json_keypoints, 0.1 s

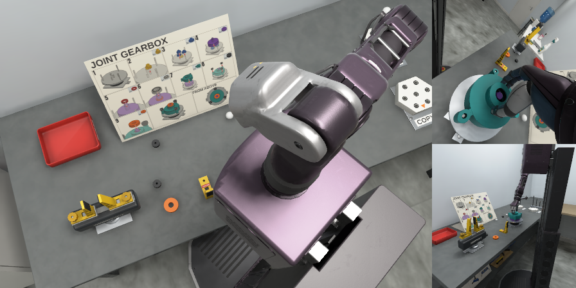R 159 -203 118, -1 0 -100, 41 91 0, 45, tips 12 8 104, 20 66 105, 5 65 105, -9 36 47, -18 35 43. Base. Camera 25 157 1207, 22 -23 -95, -73 -69 0
{"arm": {"points": [160.5, -203.7, 238.4, 145.5, -232.9, 118.5, 172.3, -173.5, 118.4], "thumb": [12.1, 7.6, 104.4], "index": [20.0, 65.6, 105.3], "middle": [4.6, 65.0, 105.1], "ring": [-8.8, 35.9, 46.7], "little": [-18.4, 34.6, 43.0]}, "base": [0.0, 0.0, 0.000]}

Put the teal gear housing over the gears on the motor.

{"arm": {"points": [159.4, -204.0, 238.3, 147.4, -226.4, 118.3, 168.1, -180.6, 118.2], "thumb": [14.8, 30.6, 101.3], "index": [18.6, 53.5, 103.3], "middle": [5.2, 54.0, 101.8], "ring": [-8.5, 35.7, 46.6], "little": [-18.0, 34.6, 43.2]}, "base": [-0.1, 0.0, 0.000]}
